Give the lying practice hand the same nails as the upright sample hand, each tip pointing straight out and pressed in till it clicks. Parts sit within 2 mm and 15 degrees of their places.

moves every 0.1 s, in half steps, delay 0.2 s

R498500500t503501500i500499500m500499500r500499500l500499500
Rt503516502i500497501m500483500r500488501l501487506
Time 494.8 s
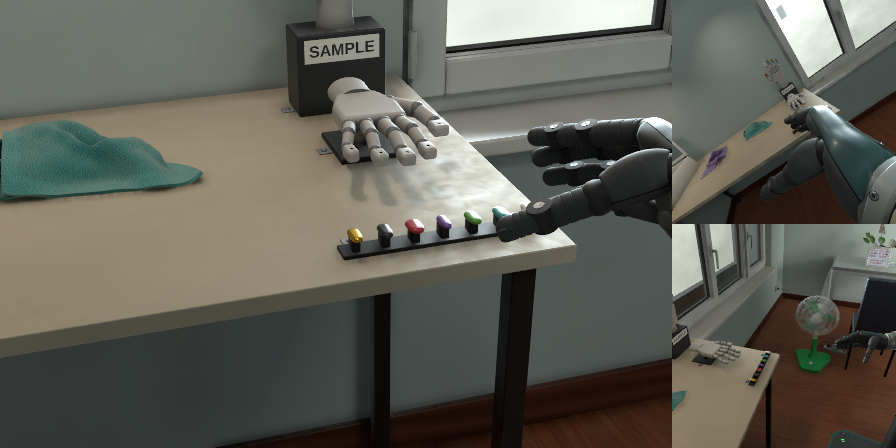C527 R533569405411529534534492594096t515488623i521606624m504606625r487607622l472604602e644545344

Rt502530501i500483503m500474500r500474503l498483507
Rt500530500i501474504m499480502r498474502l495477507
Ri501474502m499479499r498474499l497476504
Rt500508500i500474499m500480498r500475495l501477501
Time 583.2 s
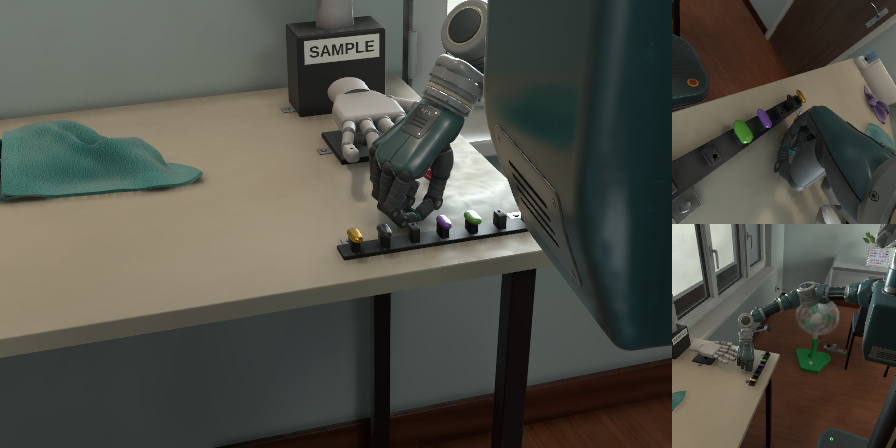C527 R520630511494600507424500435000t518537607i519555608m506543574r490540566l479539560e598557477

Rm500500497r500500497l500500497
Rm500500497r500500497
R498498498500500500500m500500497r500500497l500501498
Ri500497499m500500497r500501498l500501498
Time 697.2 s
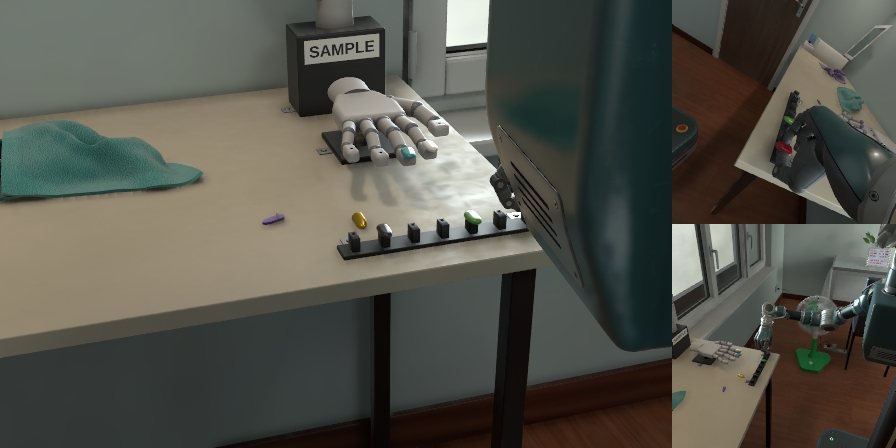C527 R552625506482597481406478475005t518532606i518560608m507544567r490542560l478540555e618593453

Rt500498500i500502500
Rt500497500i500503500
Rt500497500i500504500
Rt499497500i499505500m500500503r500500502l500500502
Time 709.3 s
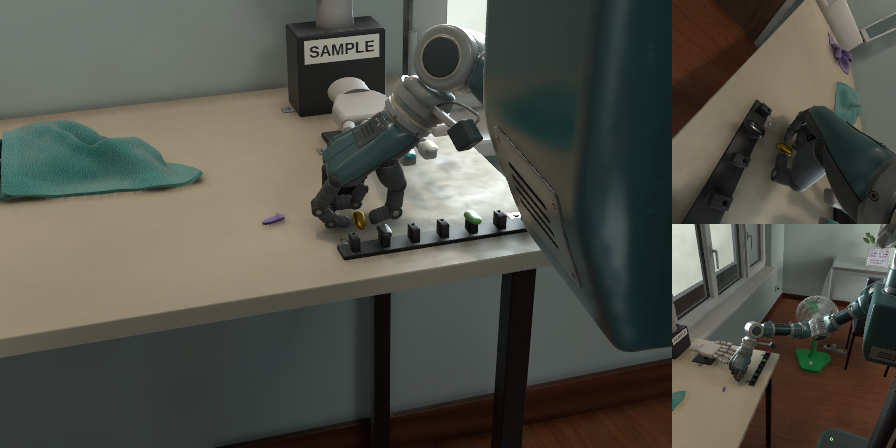C527 R505630510496598520402501480009t517530606i518563608m507543574r490540566l479539560e591594456

R498500498t500502500i500495500
Rt500503500i501495500
Rt500504500i501495500
Rt500501499i500499499
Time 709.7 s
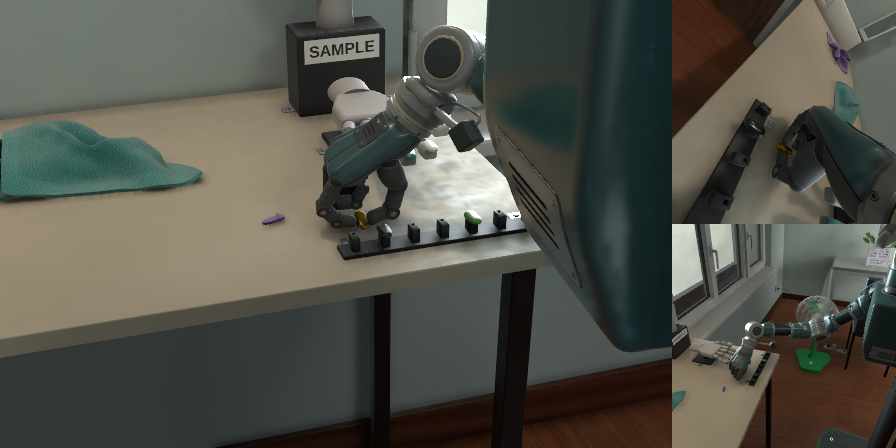C527 R505630510496598520402500480004t517532606i518558608m507543574r490540566l479539560e591594456

Rt501503498i501497498m500500498r500500498l500500498
Rm500500497r500500497l501500497
Ri500497499m500500497
Rt500502499m500500497r500500497l501500497
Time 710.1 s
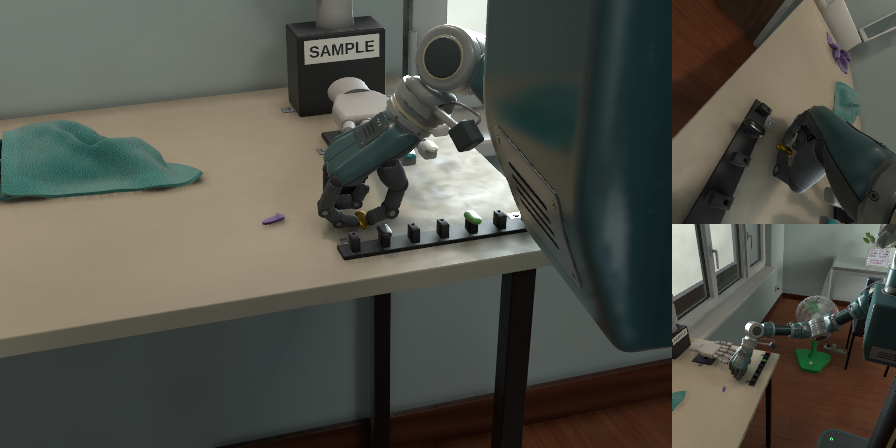C527 R505630510496598520402500480002t517533607i519556608m507543574r490540566l479539560e591594456

R500498498m500500497
R500494498r499501498l500501499
R498490496
R496486492l500501500
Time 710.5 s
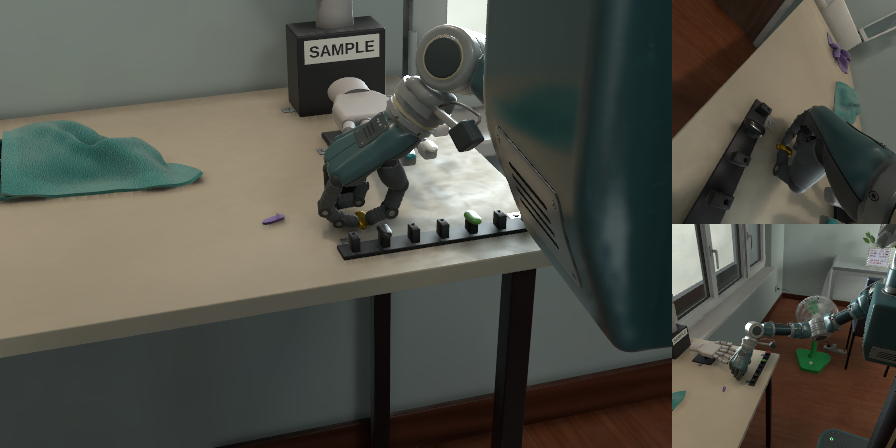C527 R505630510496598520402500480001t518534606i519556608m507544569r491540562l479539555e591594456

R493486486
R493484482
R491486478
R491486476
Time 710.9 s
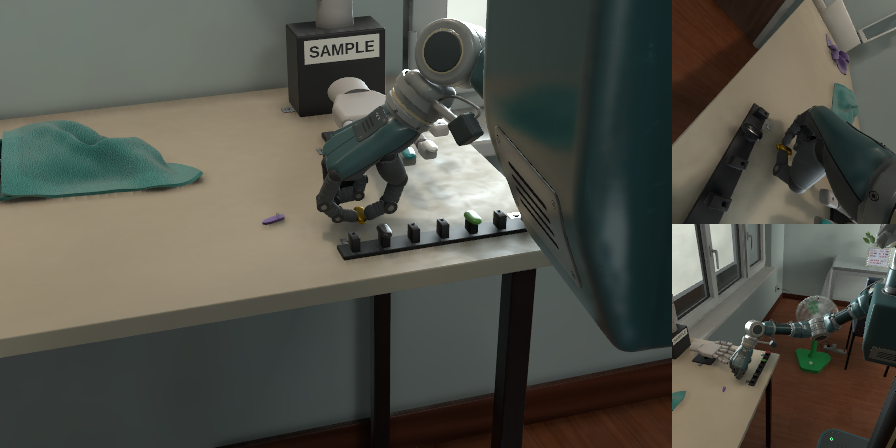C527 R504627509496598520402500480001t518534607i519556608m507543568r490541561l479540555e591594456

R493492482
hold
hold
hold
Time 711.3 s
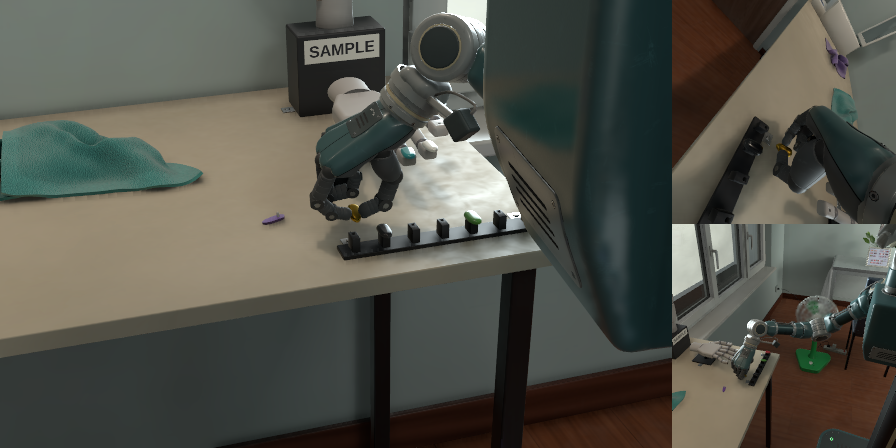C527 R503625505496598520402500480001t518534607i519556608m507543568r490541561l479540555e592595456

R498492492496498496500
R495484482490496493500
R494482470485494489500
R498486462483494485500
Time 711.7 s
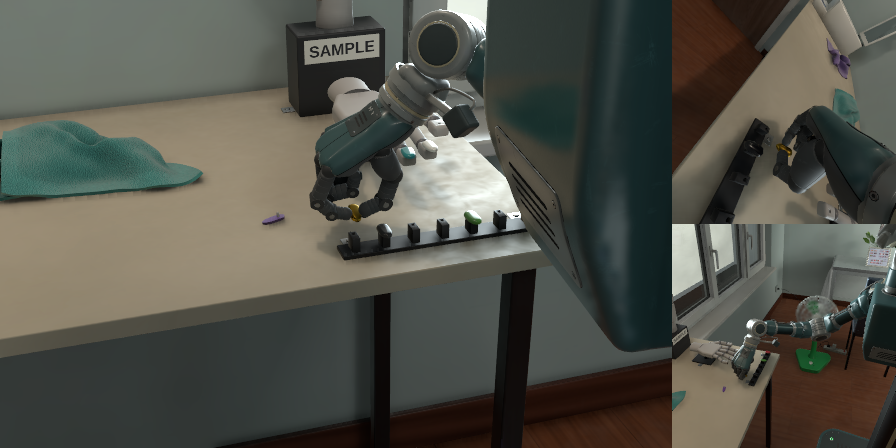C527 R503624504497598518402501479001t518534607i519556608m507543568r490541561l479540555e591595456

R500492458481492483500
R500498458481492485500
R498504468485496489500
R499506480488498495500
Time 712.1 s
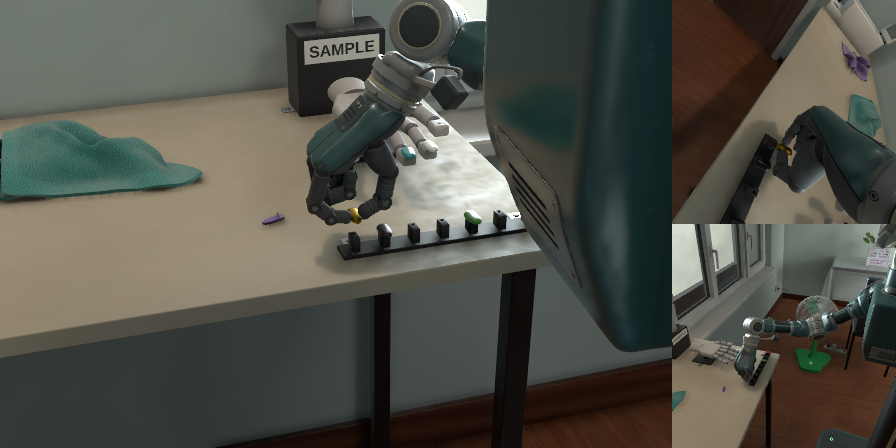C527 R503622495508600505404509473001t518534607i519556608m507543568r490541561l479540555e587592458

R499506490
R500502496498500498500
hold
hold
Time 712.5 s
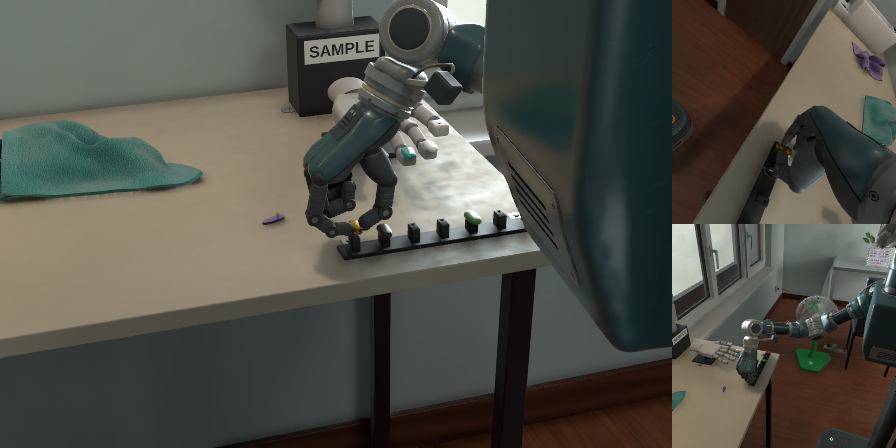C527 R503623491511599498405510471001t518534607i519556608m507543568r490541561l479540555e585591458

R498502498
R498504498
hold
R500502498
R500502498
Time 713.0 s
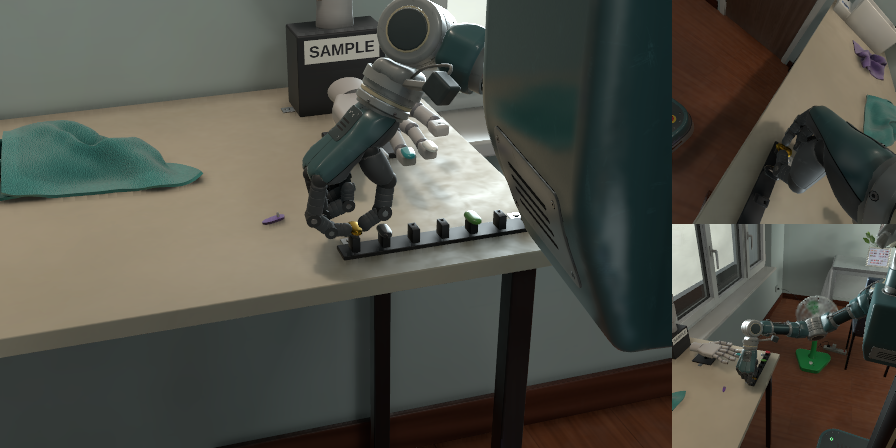C527 R503624491512599498405511471001t518534607i519556608m507543568r490541561l479540555e585591458

R500504498
hold
R500502498
hold
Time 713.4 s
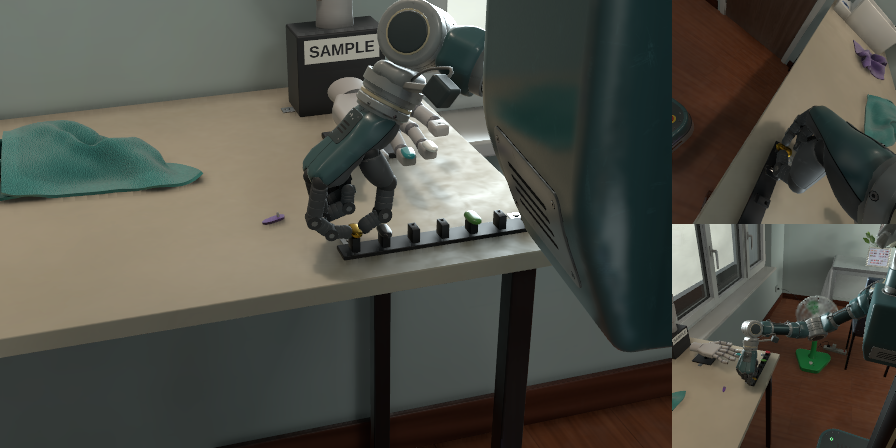C527 R503624491512599498405511471001t518534607i519556608m507543568r490541561l479540555e585592458

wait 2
R498500498
R498502498
R498502498
R498502498
